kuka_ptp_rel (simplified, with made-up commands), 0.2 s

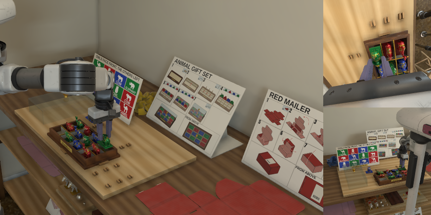R joints 84 106 -108 127 -87 66 142, 583 -158 98, 0 0 -100, -98 22 0, 25. Torso joints 676. Base. Camera -390 -1162 913, 71 54 -44, 63 -78 5

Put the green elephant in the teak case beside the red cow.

PTP_REL {A1 -0.02, A2 -0.40, A3 -0.64, A4 -0.30, A5 -0.61, A6 -0.28, A7 -0.18}
GRIP(1.5)
